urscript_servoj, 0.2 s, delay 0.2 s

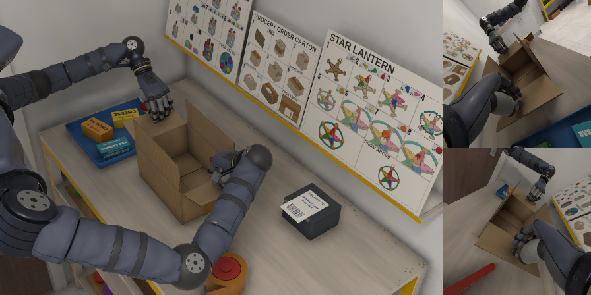R joints 60 26 -50 75 97 -79 -59, 572 -64 972, -1 18 -98, -8 98 18, 3, tips 15 41 122, 21 59 125, 4 60 125, -13 60 122, -28 62 110. L joints 47 50 -31 77 104 -89 -70, 542 300 972, 2 -17 -98, -9 98 -18, 3, tips 16 -42 122, 21 -60 126, 4 -60 126, -12 -60 122, -28 -62 109. Torso joints 720. Base. Camera 29 -1054 1993, 38 68 -62, 88 -48 0
servoj([1.0409, 0.4569, -0.8732, 1.3011, 1.6862, -1.3863, -1.0308]) # right
rq_move(248) # right
set_thumb([0.015, 0.041, 0.122]) # right
set_index([0.021, 0.059, 0.125]) # right
set_middle([0.004, 0.060, 0.125]) # right
set_ring([-0.013, 0.060, 0.122]) # right
set_little([-0.028, 0.062, 0.110]) # right
servoj([0.8154, 0.8689, -0.5490, 1.3452, 1.8072, -1.5547, -1.2231]) # left
rq_move(247) # left
set_thumb([0.016, -0.042, 0.122]) # left
set_index([0.021, -0.060, 0.126]) # left
set_middle([0.004, -0.060, 0.126]) # left
set_ring([-0.012, -0.060, 0.122]) # left
set_little([-0.028, -0.062, 0.109]) # left
set_torso([0.720])
set_base([0.000, 0.000, 0.0000])

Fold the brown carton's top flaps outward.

servoj([1.1490, 0.3937, -0.8716, 1.3267, 1.6813, -1.4276, -0.8838]) # right
rq_move(211) # right
set_thumb([0.015, 0.027, 0.125]) # right
set_index([0.021, 0.059, 0.126]) # right
servoj([0.9445, 0.8443, -0.5815, 1.4257, 1.8205, -1.5889, -1.0504]) # left
rq_move(209) # left
set_thumb([0.014, -0.027, 0.125]) # left
